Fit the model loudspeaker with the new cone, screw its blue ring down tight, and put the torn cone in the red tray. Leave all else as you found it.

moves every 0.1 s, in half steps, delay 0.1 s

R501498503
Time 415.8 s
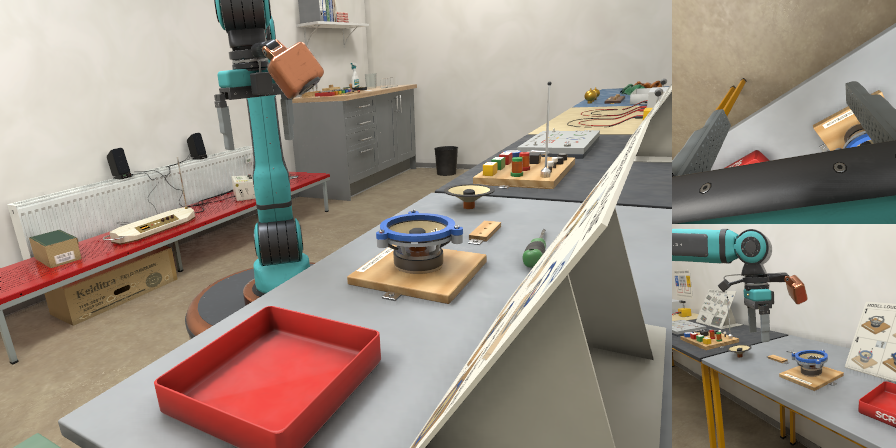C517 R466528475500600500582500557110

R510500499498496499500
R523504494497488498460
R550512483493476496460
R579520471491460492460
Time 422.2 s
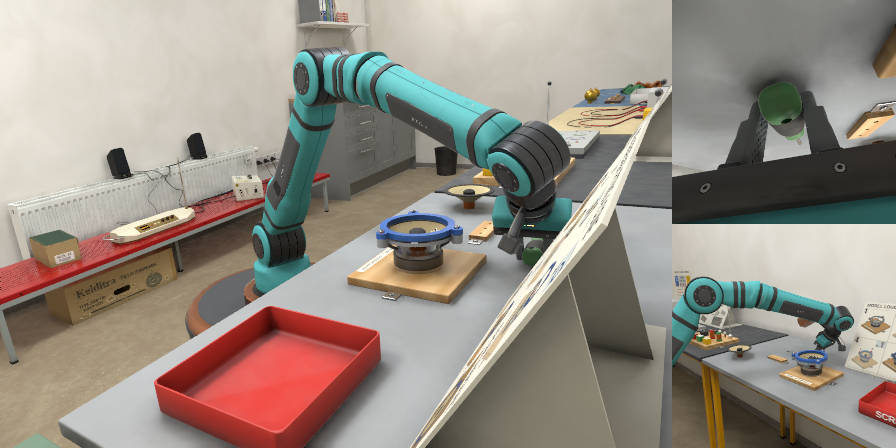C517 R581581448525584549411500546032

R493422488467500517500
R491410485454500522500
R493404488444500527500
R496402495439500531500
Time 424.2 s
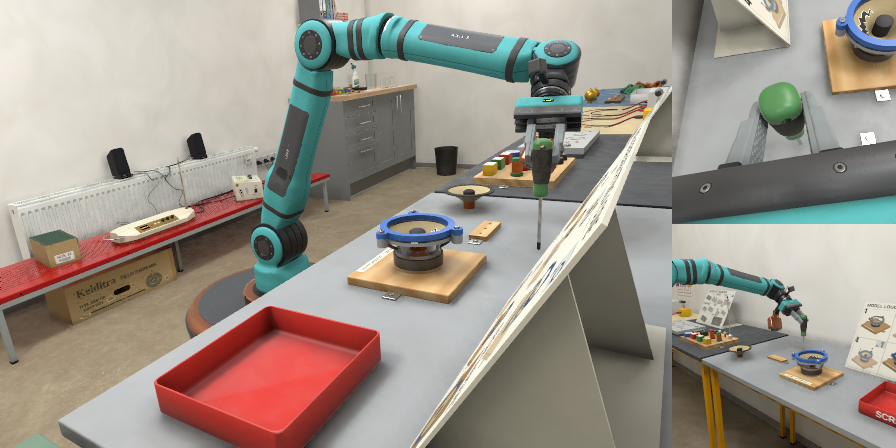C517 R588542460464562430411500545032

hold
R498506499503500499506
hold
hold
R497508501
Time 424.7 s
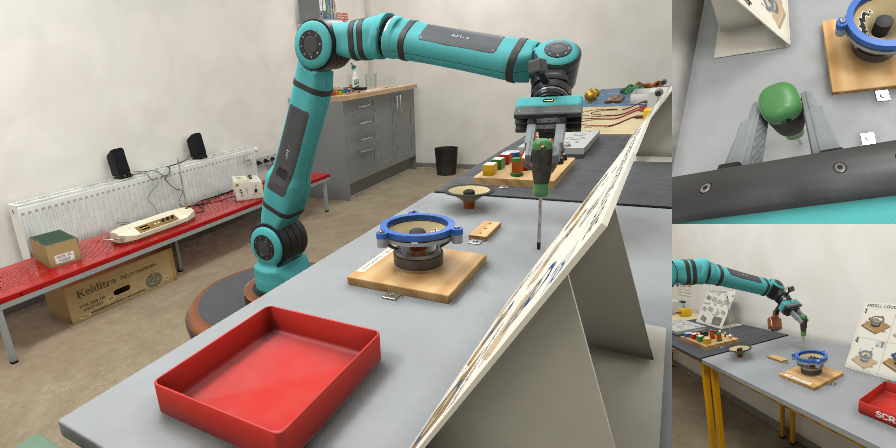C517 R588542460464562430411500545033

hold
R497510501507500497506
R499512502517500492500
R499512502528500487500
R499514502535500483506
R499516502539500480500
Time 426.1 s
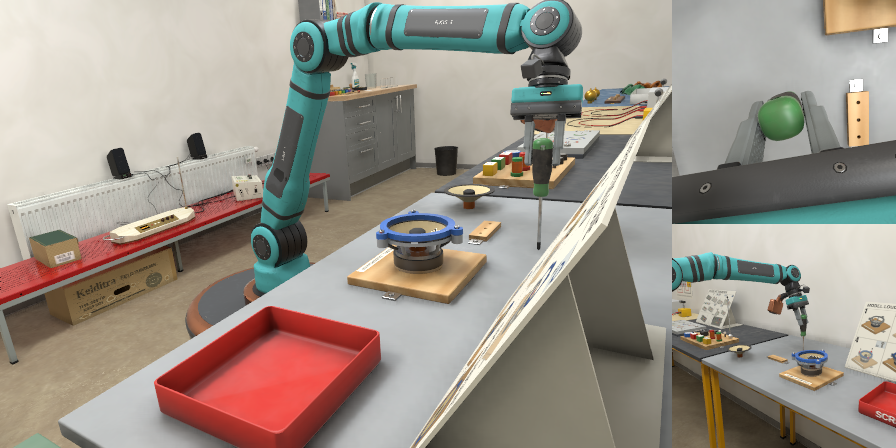C517 R589545462488596475411500545032

R499510504542500480500
R501510506538500482500
R501510506530500487500
R499510504522500488500
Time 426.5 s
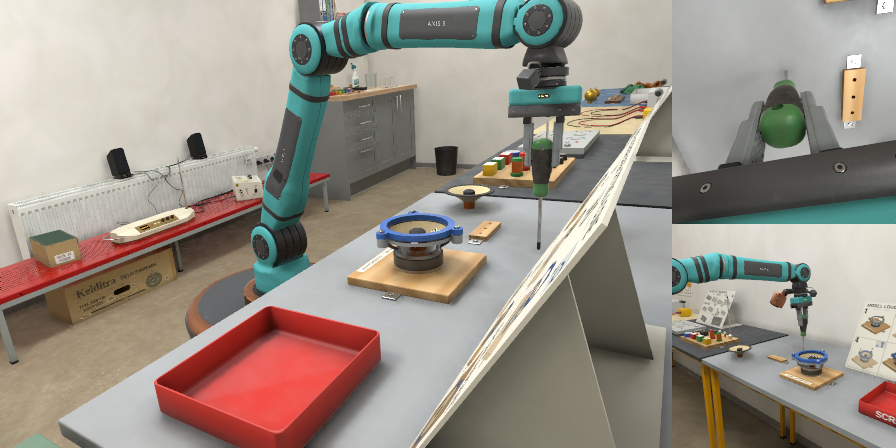C517 R589546462498600496411500545032

R499510502513500494500
R499508502507500497506
hold
hold
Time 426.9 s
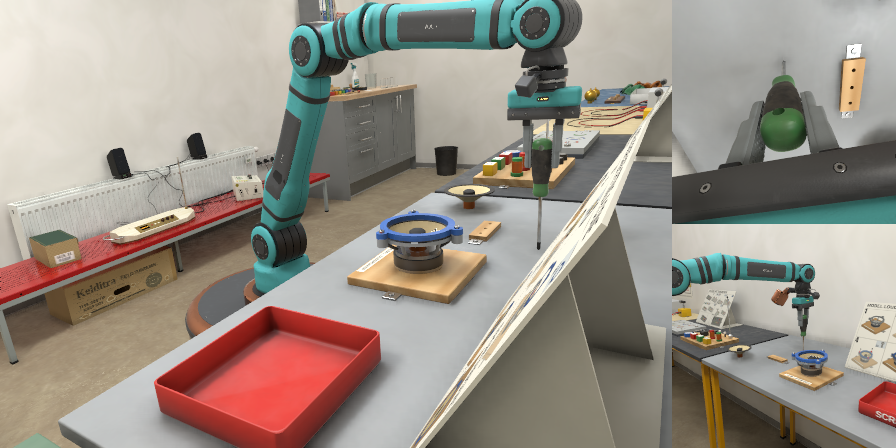C517 R589546463501600501411500546032

hold
hold
R499500502503506499490
R497490501503516499500
R492474497503532499500
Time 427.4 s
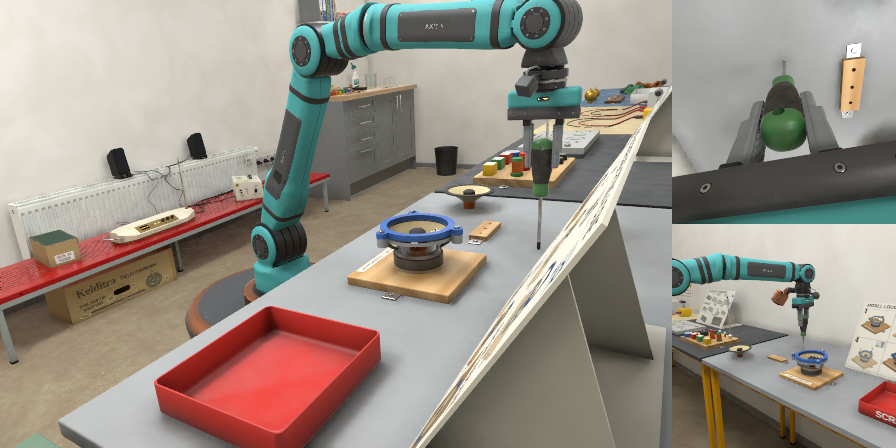C517 R589546462501600501412500548031

R486456496500548500500
R481444492498570499500
R477446492498586499500
R471452486498602499500
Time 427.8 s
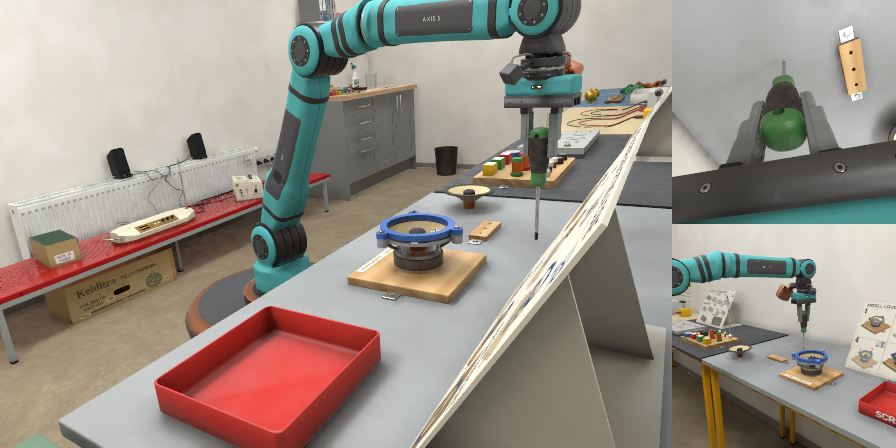C517 R587539461501600501435500576031

R466458482500612500500
R461462479500618500500
R459466478500620500500
R458466477500620500500
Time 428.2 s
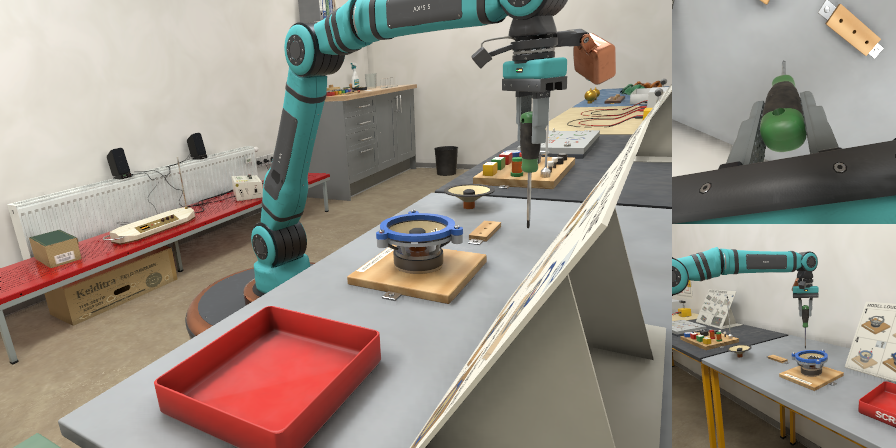C517 R581533458501600501495499600031

R456468476499620502500
R456468476499620502500
R458468477499620502500
R456466476497622501500
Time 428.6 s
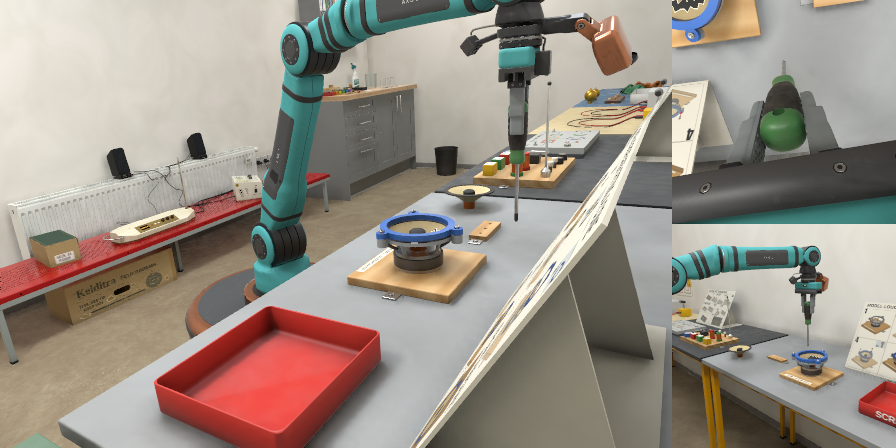C517 R574528454501600500561500579031

R456466476498622499500
R456468476500620500500
R456468476500620500500
R457468474501620503500
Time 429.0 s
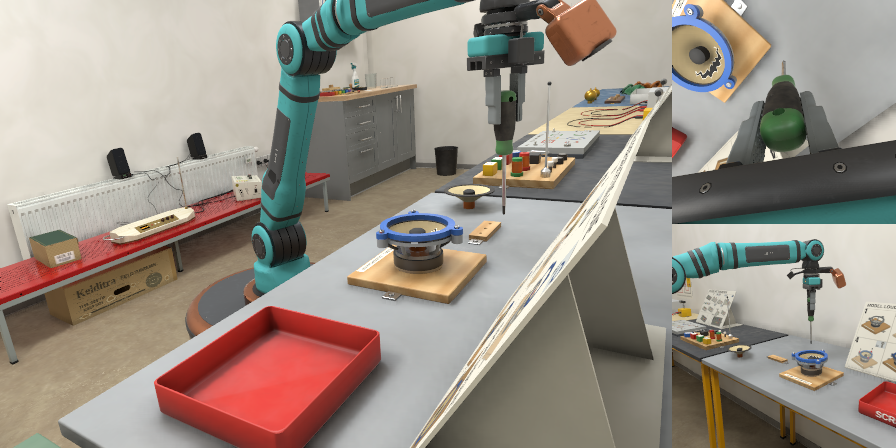C517 R568523450501600499596499530031

R456468476499620502500
R456468476500620500500
R454468475500620500500
R456466476500622500500
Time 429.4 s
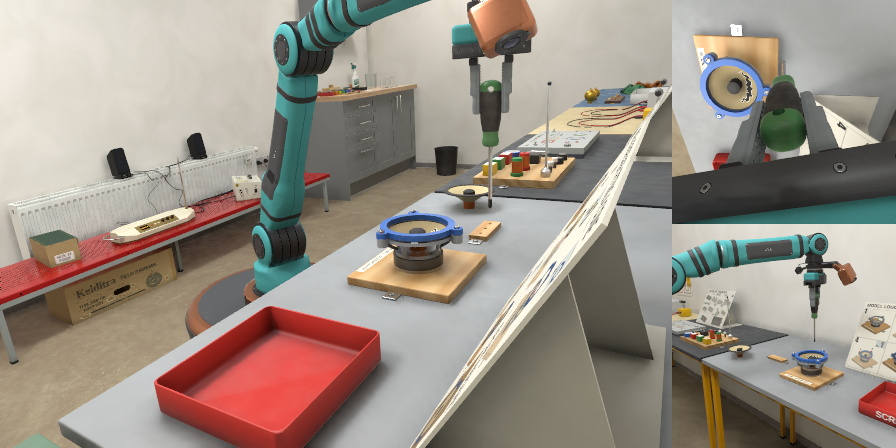C517 R561519446500600499592499461031

R457468474502620501500
R456472476502620501500
R458474477502620501500
R463482480500622500500
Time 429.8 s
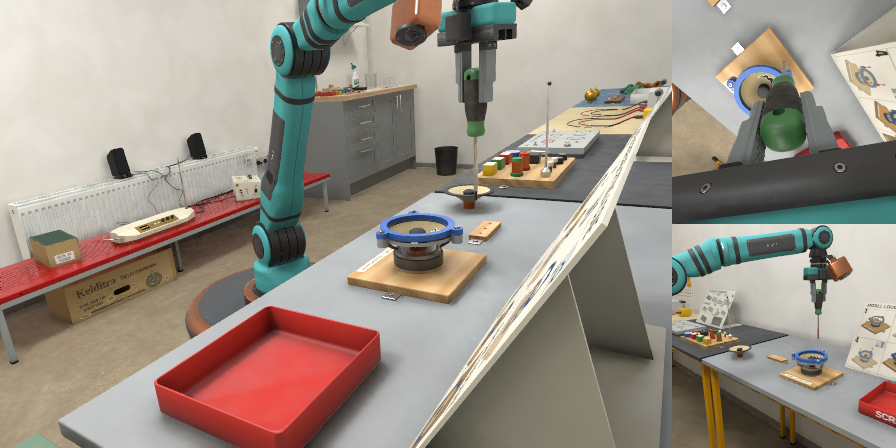C517 R553513441500600500537500407031

R466488482500620500500
R473500487500620500500
R478510490500616500500
R483522493500604500500
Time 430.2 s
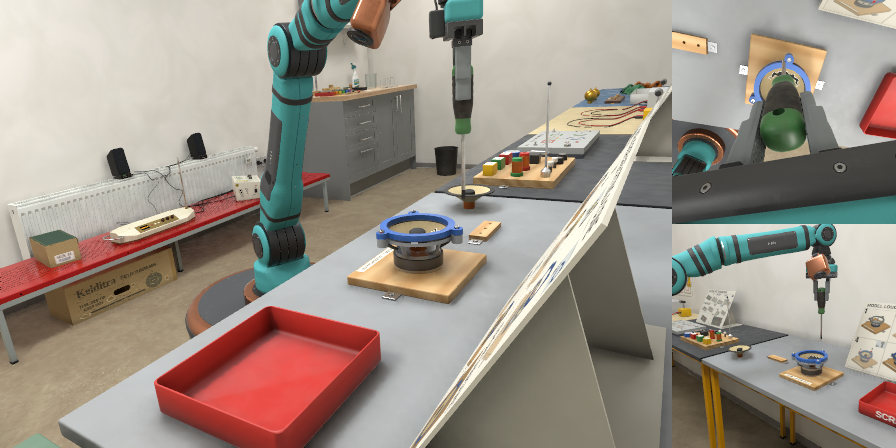C517 R548513438500600500468500405031

R487530494500586500500
R492530497501562498500
R496524499501542498500
R498514503500522500500
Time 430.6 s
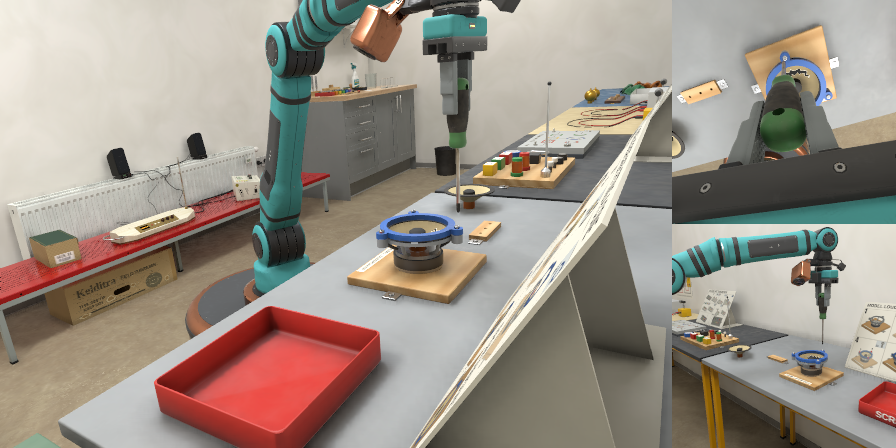C517 R546518437500600500432500426031

R499504504500510500500
hold
hold
hold
R496506502
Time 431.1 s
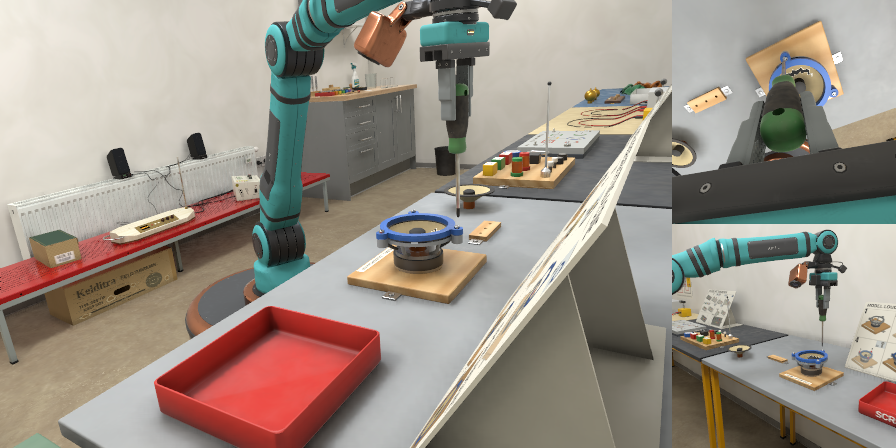C517 R546519437500600500429500430031

R494514501
R494522501
R496524502500494500500
R497518501500456500500
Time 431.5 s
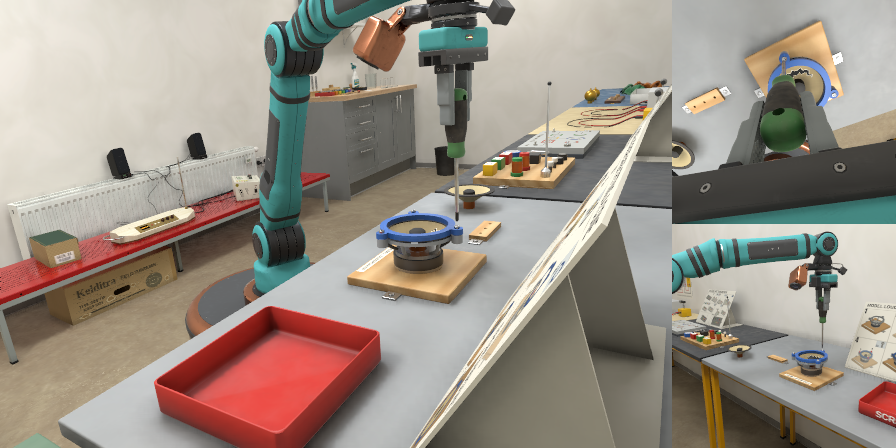C517 R546521437500600500429500430031

R497508501500412500500
R497504501502378501500
R498504499501364503500
R499504502499360502500
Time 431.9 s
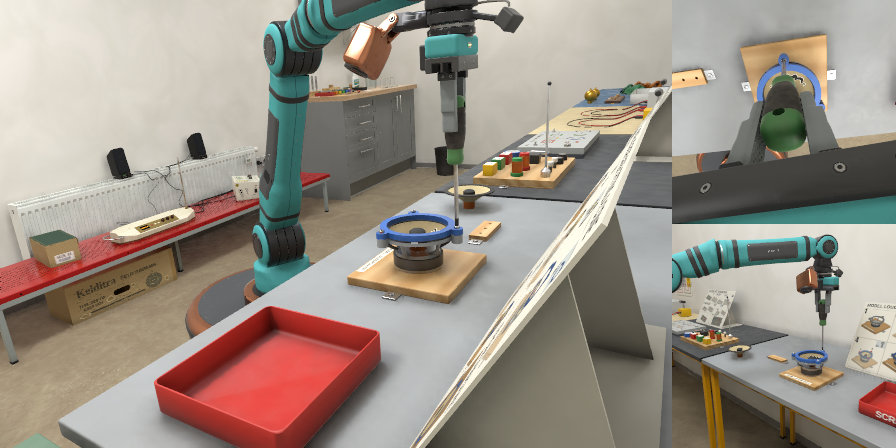C517 R545523437501600500470500405031

R499504502499358502500
R500504500499358502500
R500504500501358503500
R500504500501360503500
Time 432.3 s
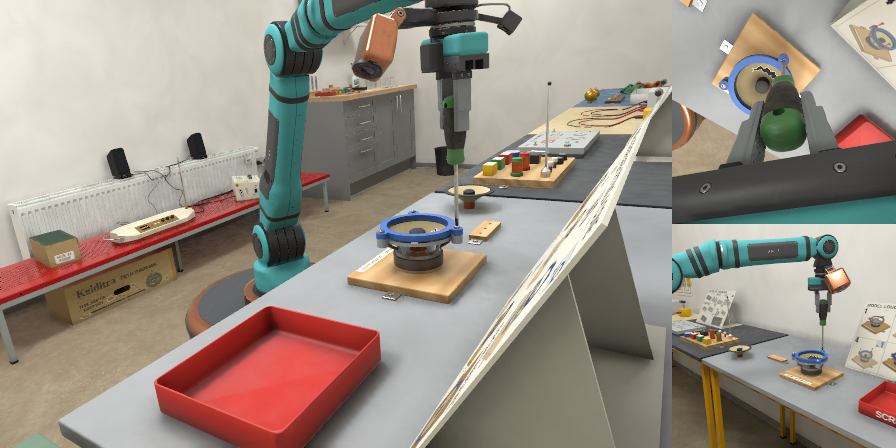C517 R545523436500600500549500413031

R500504500500360500500
R500504500500360500500
R500504500500358500500
R502504501499358502500
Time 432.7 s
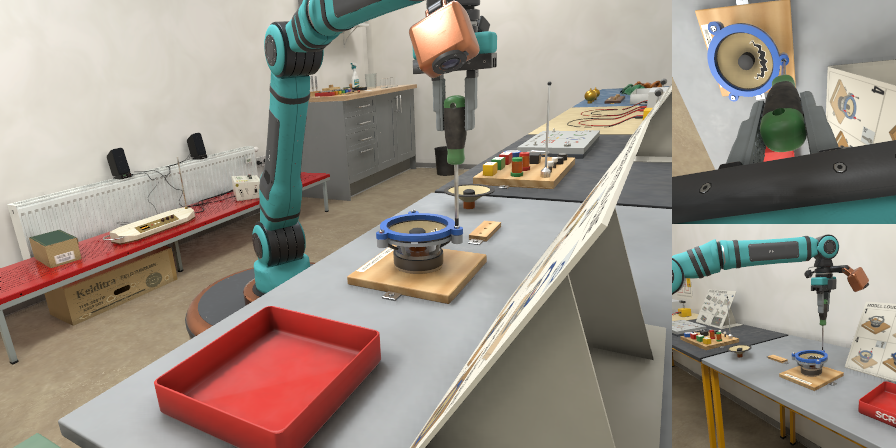C517 R546523436500600500594500466031

R502504501500358500500
R502504501500360500500
R502504501500360500500
R501504503500360500500
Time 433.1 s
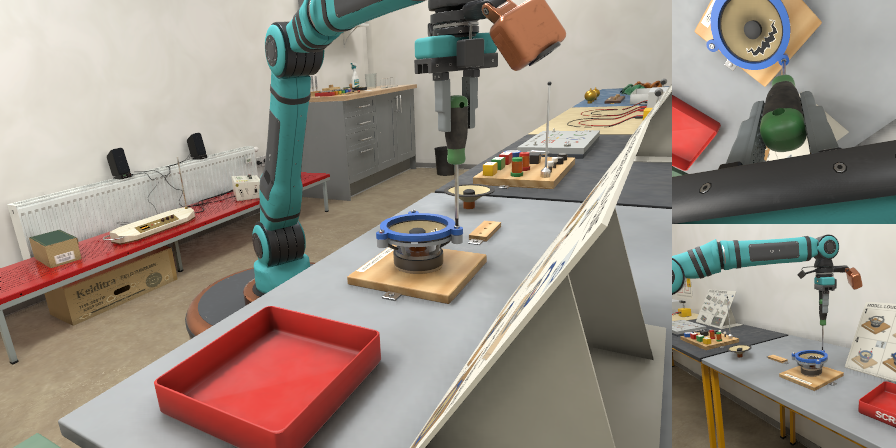C517 R546523436500600500584500554031

R501504503500358500500
R501504503500358500500
R501504503500360500500
R501504503500360500500
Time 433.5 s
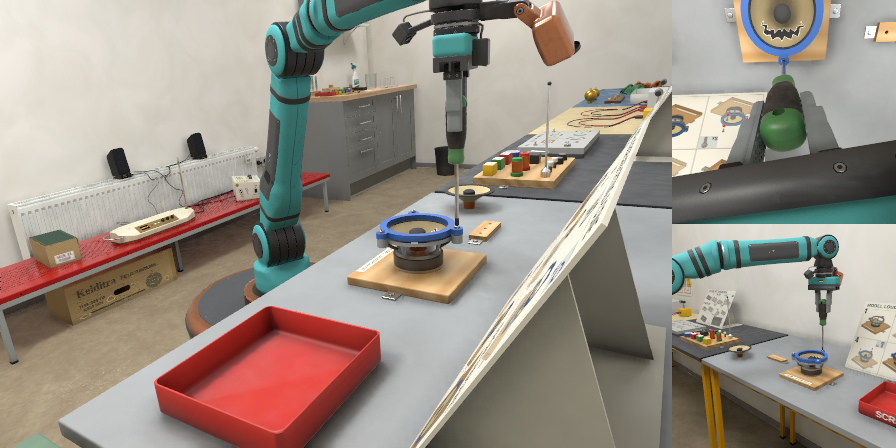C517 R546523437500600500518500598031

R499504504500360500500
R499504504500358500500
R498504503500358500500
R498504503500358500500
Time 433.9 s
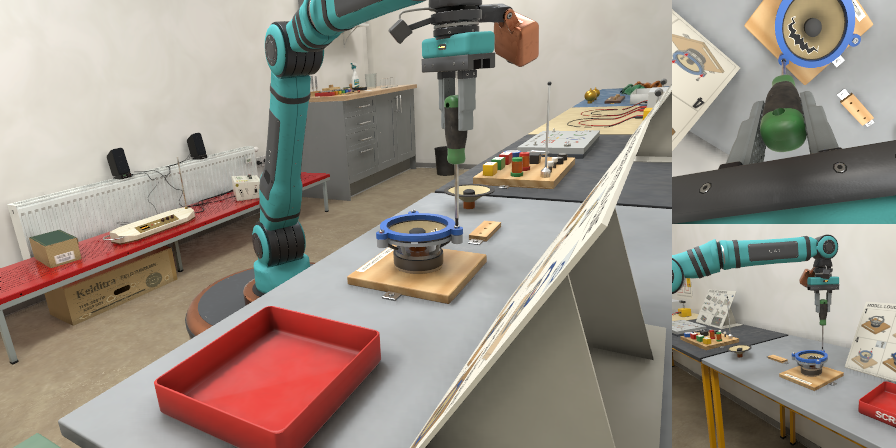C517 R546523437500600500441500581031

R498502503500362500500
R499496502500396500500
R499486502
R502484501500514500500
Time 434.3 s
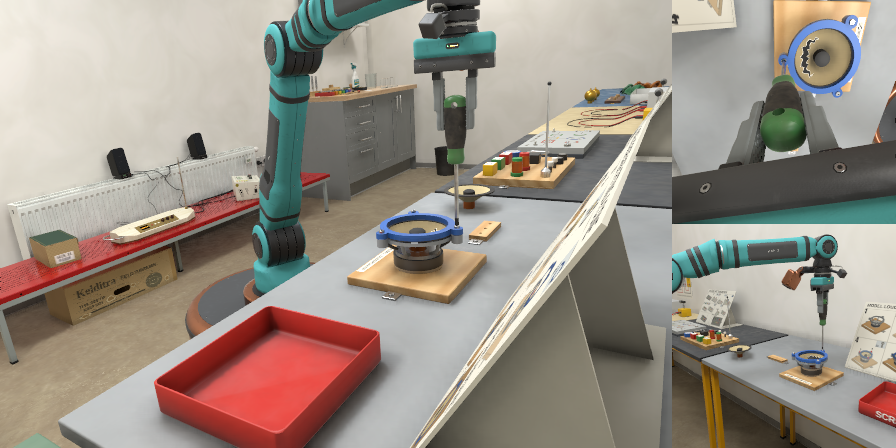C517 R546523437500600500402500522031

R501484503500576500500
R501490503500620500500
R502496501500636500500
R501498498500640500500
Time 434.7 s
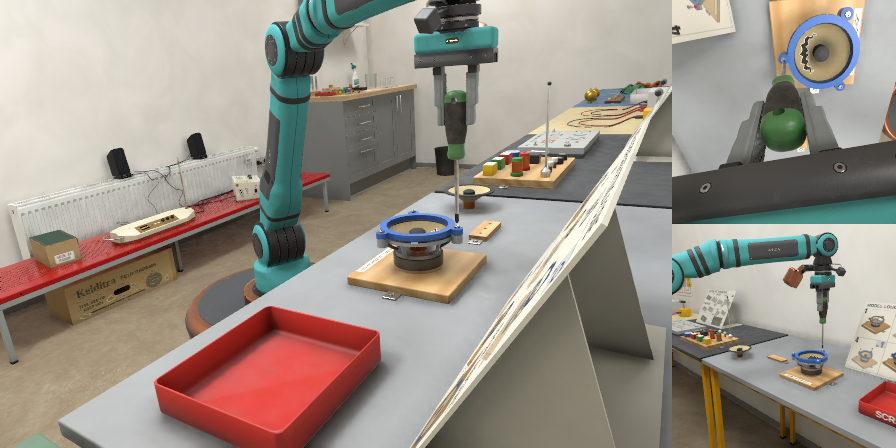C517 R546521437500600500419500559031

R500496500498640499500
R498496499498640499500
R498496499498640499500
R498498499498640499500
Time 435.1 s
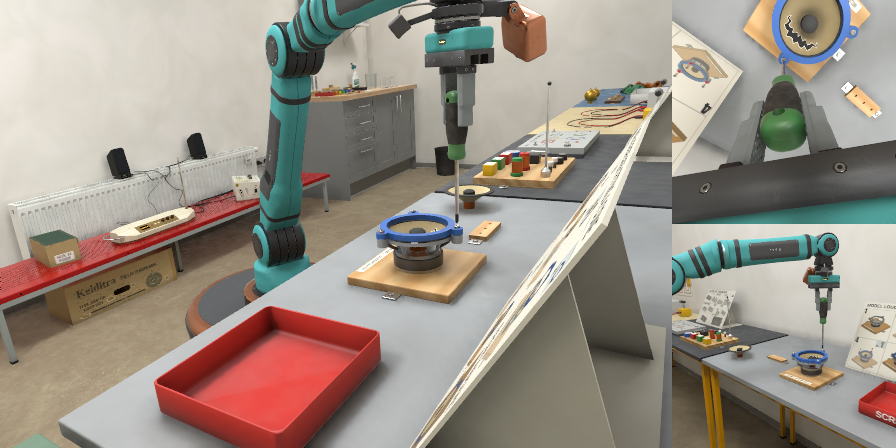C517 R546521437500600500488500599031

R498498499500640500500
R497498501500640500500
R497496501500640500500
R496496502499640502500
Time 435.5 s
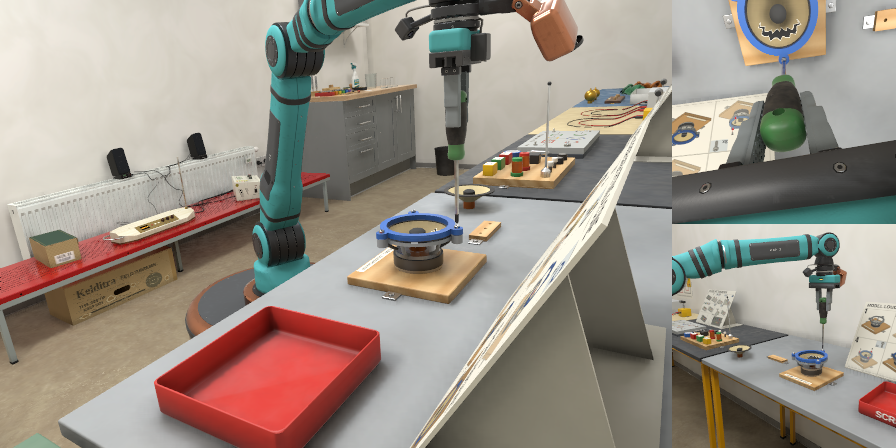C517 R546522436500600501564499577031

R496496502499640502500
R496496502499640502500
R498498503499638502500
R498498503499638502500
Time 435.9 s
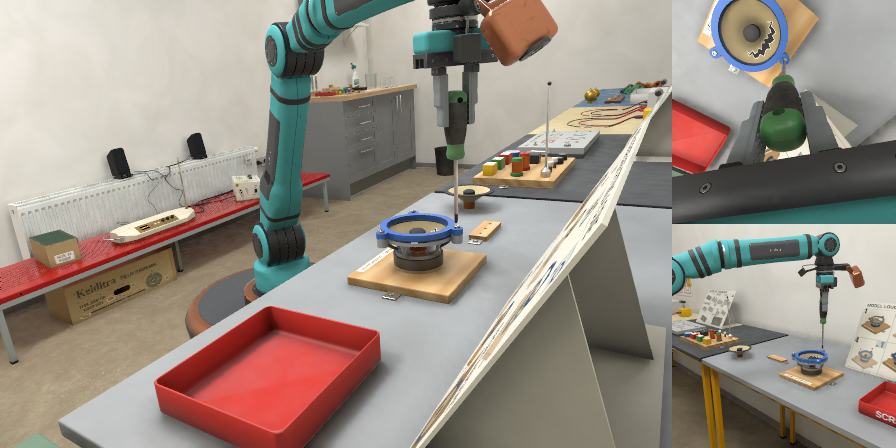C517 R546521436500600500600500506031

R498498503500640500500
R498496503500640500500
R497496505500640500500
R498496506500640500500
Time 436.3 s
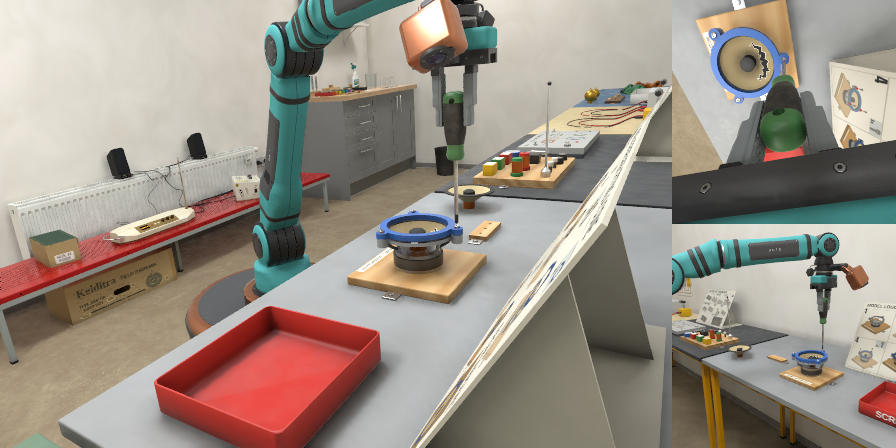C517 R545522436501600500580500440031

R498496506500640500500
R501496506502642501500
R499496504502634501500
R501496503502596501500
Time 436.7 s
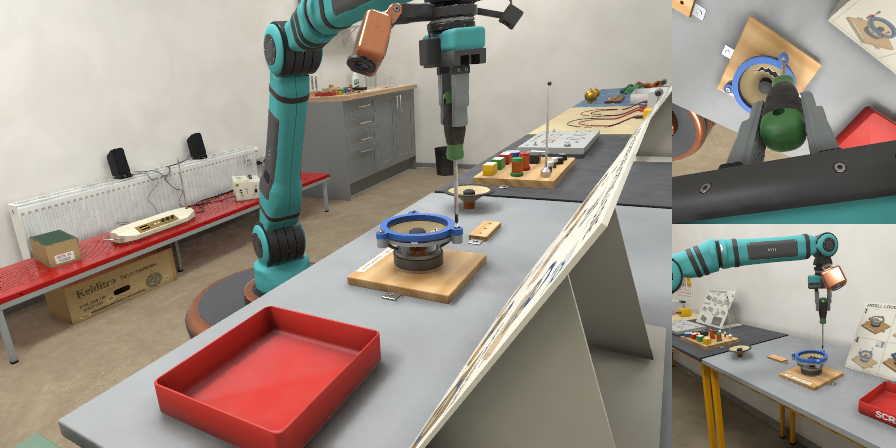C517 R545521437501600500500500400031

R501496503500552500500
hold
hold
hold
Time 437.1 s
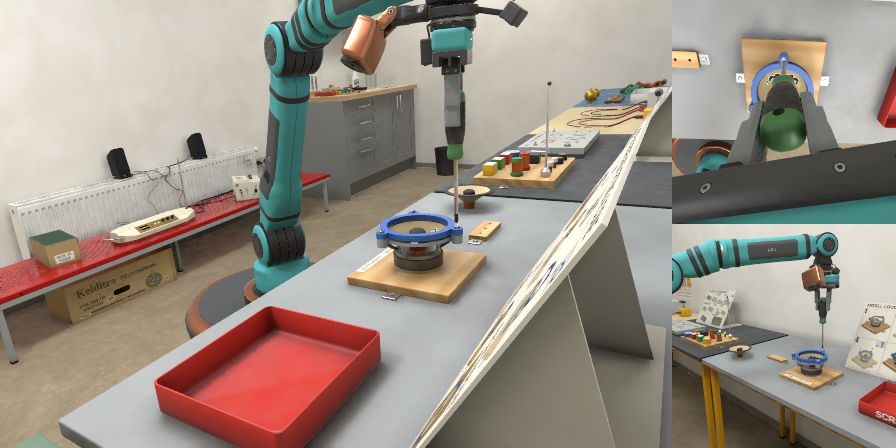C517 R545521437500600500468500405031

hold
R499508502
R499516502500492500500
R499516502500454500500
R499506502500410500500
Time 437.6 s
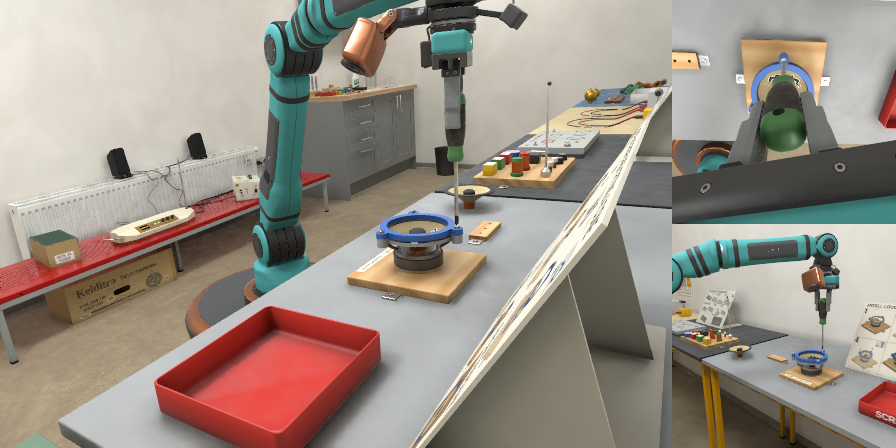C517 R545523437500600500471500404031

R500504500500376500500
R500504500501362503500
R500504500499358502500
R500504500500358500500
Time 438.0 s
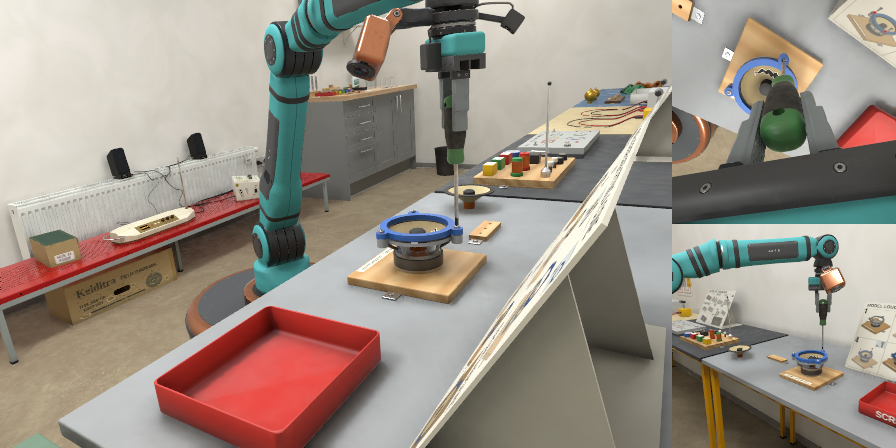C517 R545523436500600500537500407031

R500504500500360500500
R500504500500360500500
R501504503500358500500
R501504503500358500500
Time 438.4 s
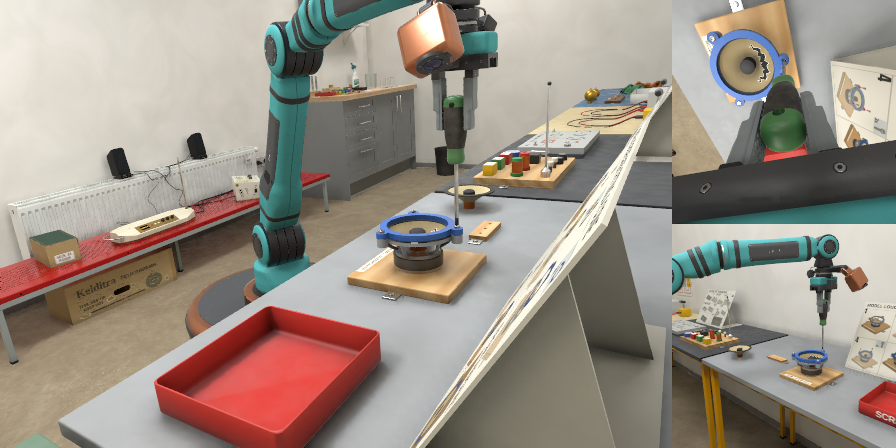C517 R546523436500600500593500463031

R501504503500358500500
R502504501500360500500
R502504501500358500500
R501504503500358500500
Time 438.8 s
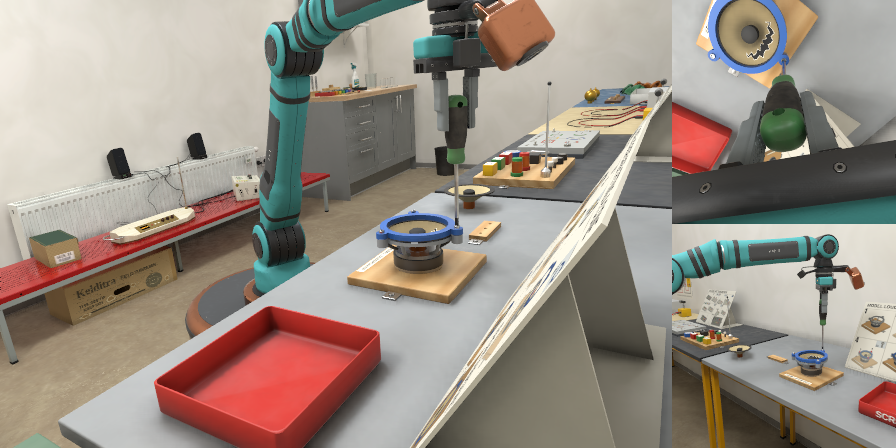C517 R546523436500600500591500542031

R501504503500358500500
R501504503500360500500
R499504502502360501500
R499504502502358501500
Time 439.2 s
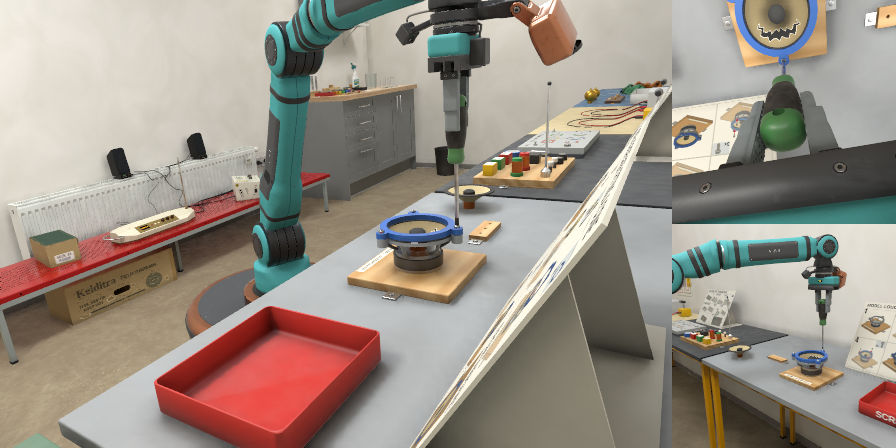C517 R546523437500600500531500595031

R498504503500358500500
R498504503500358500500
R499504504500360500500
R499504502499358502500
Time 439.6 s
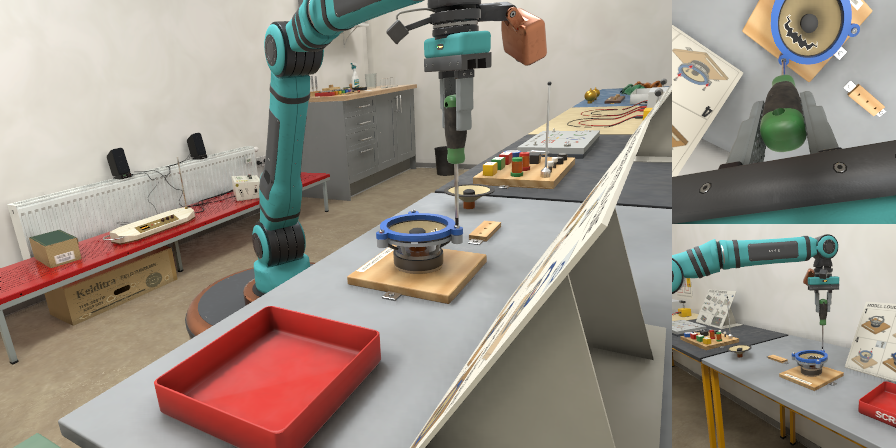C517 R546523437501600500452501588031

R499504502499358502500
R499500502500370500500
R499492502500412500500
R499486502500468500500
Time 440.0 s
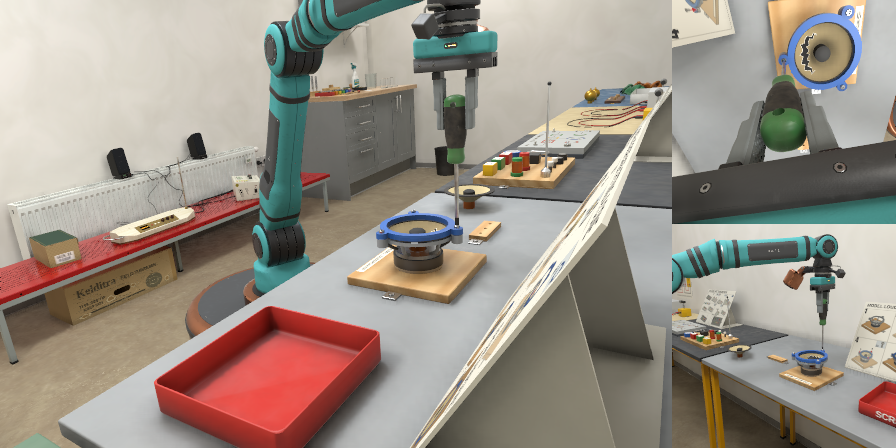C517 R546523437500600500404500529031

R501484503500540500500
R501486503500594500500
R502492501500628500500
R500498500500638500500
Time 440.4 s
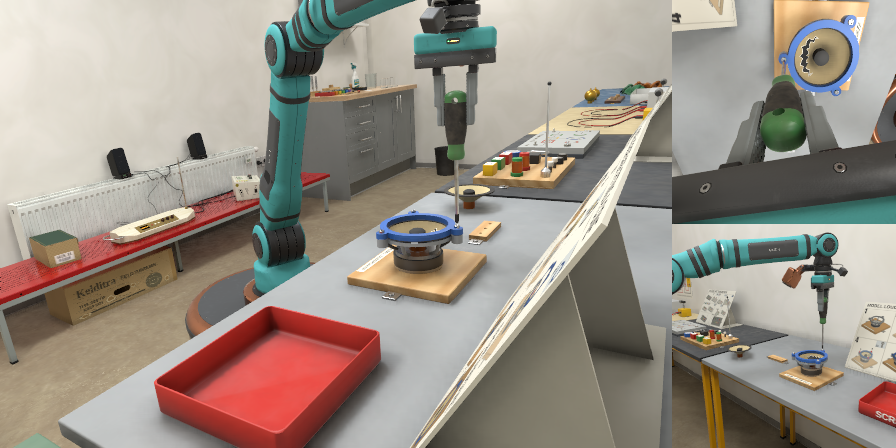C517 R546521437500600500413500549031

R500498500500640500500
R498498499498640499500
R500496500498640499500
R497496501498640499500
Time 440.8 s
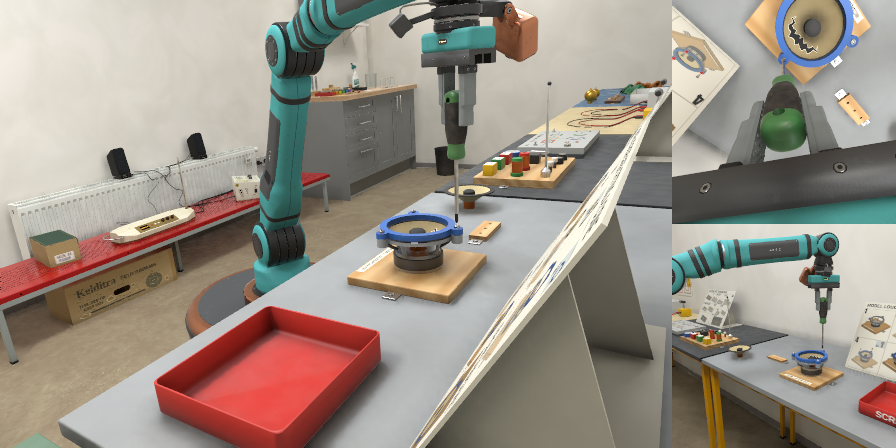C517 R546521436500600500476500597031

R499496502500640500500
R497496501500640500500
R497498501499640502500
R497498501499640502500
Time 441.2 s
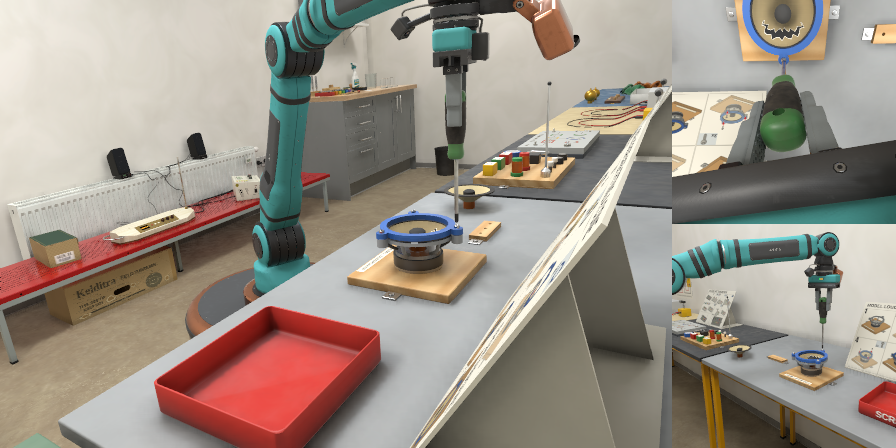C517 R546521436500600501554499584031

R496496502499640502500
R498496503500640500500
R498496503500640500500
R498498503499640502500
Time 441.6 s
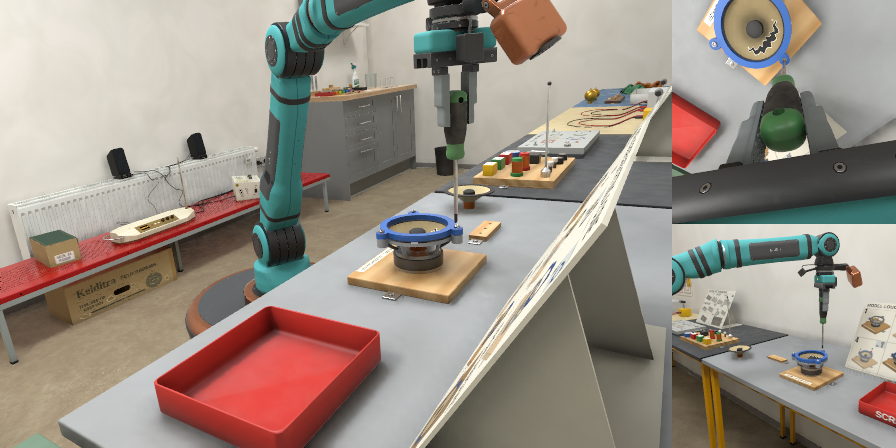C517 R546521436500600501598499518031

R498498503499640502500
R498496503499640502500
R498496503500640500500
R498496503500640500500
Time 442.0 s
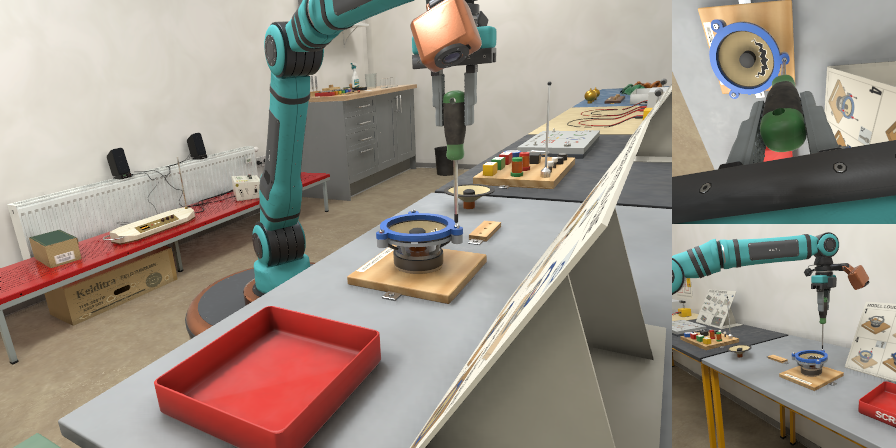C517 R545521436500600500581500441031

R499496504500640500500
R499500504502640501500
R501510506502640501500
R501516503502600501500
